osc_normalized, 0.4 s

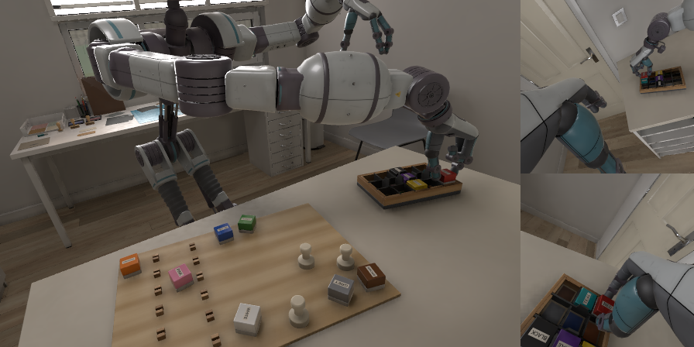R 920 211 57, 3 1 -100, 55 83 2, 16, tips 21 32 154, 23 81 155, 9 55 82. L 564 423 323, 0 0 -100, -100 0 0, 119, tips 22 14 152, 30 -130 154, 6 -130 154. Camera 1090 -558 425, -67 59 -44, 70 71 -10

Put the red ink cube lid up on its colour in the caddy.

[0.003, 0.001, -0.031, 0.000, 0.000, 0.000, 0.98, 0.000, 0.000, 0.000, 0.000, 0.000, 0.000, 0.000, 0.000, 0.000, 0.000, 0.000, 0.000, 0.000, 0.000, 0.000, -1.00, 0.000, 0.000, 0.000, 0.000, 0.000, 0.000, 0.000, 0.000, 0.000]
